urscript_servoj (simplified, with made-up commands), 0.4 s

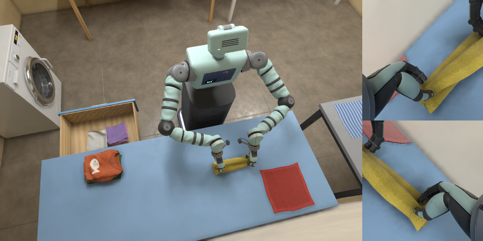R joints 71 41 -76 96 58 -78 105, 554 -79 829, -1 7 -100, 100 -1 -1, 16, tips 13 27 103, 18 54 105, 4 56 105. L joints 62 41 -63 96 56 -82 95, 562 99 832, 0 -7 -100, -100 0 0, 27, tips 13 -18 105, 18 -58 105, 3 -58 106. Torso joints 237. Base. Camera 808 -386 2147, -42 10 -90, 22 98 0
right: servoj([1.2323, 0.7196, -1.3229, 1.6760, 1.0071, -1.3661, 1.8360])
right: rq_move(206)
right: set_thumb([0.013, 0.027, 0.103])
right: set_index([0.018, 0.054, 0.105])
right: set_middle([0.004, 0.056, 0.105])
left: servoj([1.0764, 0.7134, -1.1013, 1.6699, 0.9748, -1.4235, 1.6614])
left: rq_move(168)
left: set_thumb([0.013, -0.018, 0.105])
left: set_index([0.018, -0.058, 0.105])
left: set_middle([0.003, -0.058, 0.106])
set_torso([0.237])
set_base([0.000, 0.000, 0.0000])

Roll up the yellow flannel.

right: servoj([1.2215, 0.7189, -1.3262, 1.6753, 0.9826, -1.3511, 1.8304])
right: rq_move(192)
right: set_thumb([0.013, 0.024, 0.104])
right: set_index([0.018, 0.056, 0.105])
right: set_middle([0.004, 0.055, 0.105])
left: servoj([1.0669, 0.7079, -1.1051, 1.6620, 0.9593, -1.4118, 1.6589])
left: rq_move(195)
left: set_thumb([0.013, -0.027, 0.103])
left: set_index([0.018, -0.054, 0.105])
left: set_middle([0.003, -0.055, 0.105])
